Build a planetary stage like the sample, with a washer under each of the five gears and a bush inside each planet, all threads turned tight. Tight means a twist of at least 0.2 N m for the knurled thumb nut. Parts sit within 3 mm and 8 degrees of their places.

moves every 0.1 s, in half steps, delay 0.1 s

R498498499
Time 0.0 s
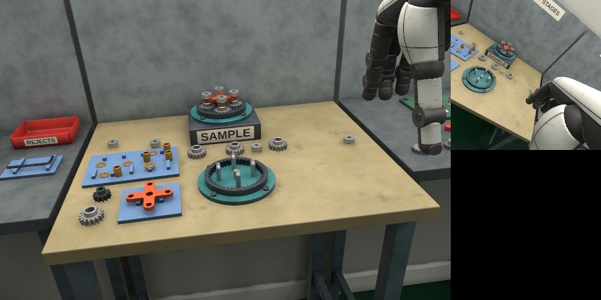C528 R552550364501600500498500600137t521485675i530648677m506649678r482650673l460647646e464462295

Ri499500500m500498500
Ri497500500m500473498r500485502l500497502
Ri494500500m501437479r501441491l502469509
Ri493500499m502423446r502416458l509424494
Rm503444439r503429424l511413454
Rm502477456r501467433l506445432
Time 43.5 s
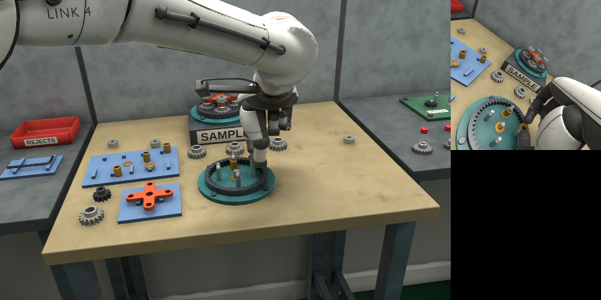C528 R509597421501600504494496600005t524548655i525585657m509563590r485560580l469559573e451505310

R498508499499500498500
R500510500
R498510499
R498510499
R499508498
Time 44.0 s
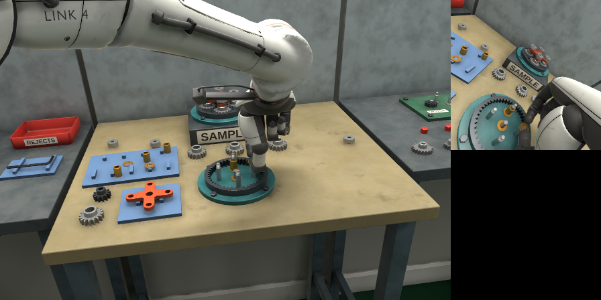C528 R509600421502600504494496600005t524548655i525585657m509563592r485560582l469558574e452506310

R499510498
R499510498
R499508498
R499508498
R499510498
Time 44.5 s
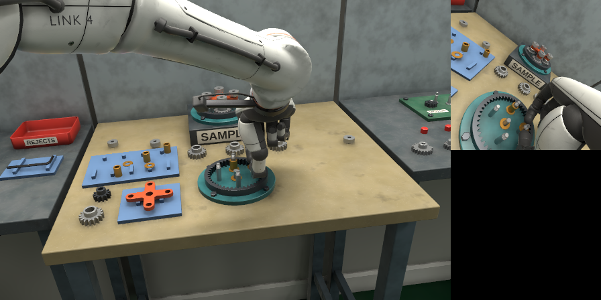C528 R509603421502600504493496600005t524548655i526585657m509563592r485560582l469558574e452506311

R499510498
R499506498
R499504498
hold
hold
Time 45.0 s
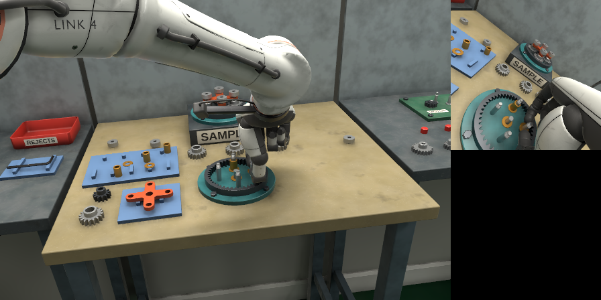C528 R509605421502600504493496600005t524548655i526585657m509563592r485560582l469558574e453506312

hold
Rt500502499i500498499
Rt500499500i500499500
Ri500501500
Rt500498500i500502500
R498498499t500497500i500504500m500500501r500500501
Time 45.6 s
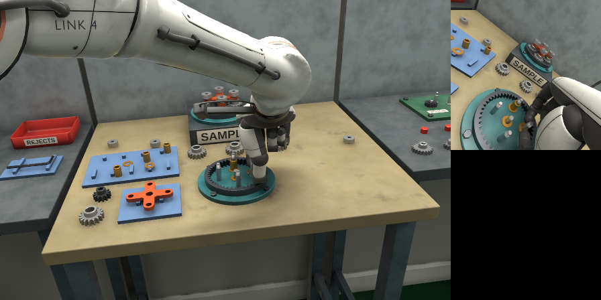C528 R509605421502600504494496600006t524547655i525585657m509563592r485560582l469558574e453507312

Rt500497500m500499506r500500504l500500503
Rm500500508r500500505l500500505
Ri499501500m499500509r500500505
R499486498m499500507l502497505
R499464498m500499505r500500503l502497505
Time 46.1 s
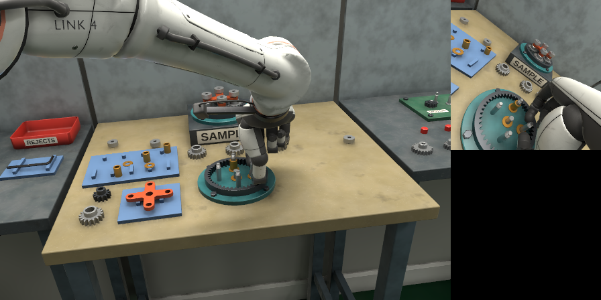C528 R509605421502600504493496600010t524544655i525589657m509563601r485560587l468558579e453506312

R486448508r500500503l501498504
R459448526500498500500r500500503
R435464541r500499502l500500501
R421486551501498502500
R414498557501498502500r500499501l501500501
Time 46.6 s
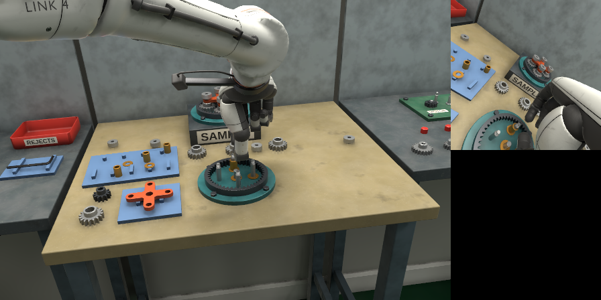C528 R497595429502600504492496600010t524544655i525590657m509561605r486559592l469555584e447505312

R412502557r500499501
R414504555501496502500r500499501
R414504555r500499501
R417506554r500499501
R419508551501498502500
